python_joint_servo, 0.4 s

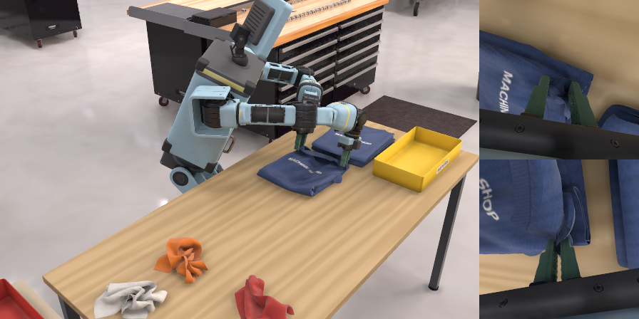R joints 117 0 -114 55 -76 90 -97, 563 -68 43, -17 -27 -95, 49 81 -31, 7. L joints 96 32 -86 118 84 -78 53, 363 46 45, -16 -26 -95, 50 81 -31, 28. Torso joints 420. Base. Camera 491 -1920 1138, -17 84 -51, 98 19 -2
right.servo_j([2.037, 0.003, -1.991, 0.957, -1.330, 1.565, -1.685])
right.gripper.move(0.007)
left.servo_j([1.680, 0.561, -1.495, 2.063, 1.467, -1.362, 0.916])
left.gripper.move(0.028)
torso.move(0.420)
base.move(0.000, 0.000, 0.000)

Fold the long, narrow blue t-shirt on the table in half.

right.gripper.move(0.034)
left.gripper.move(0.034)
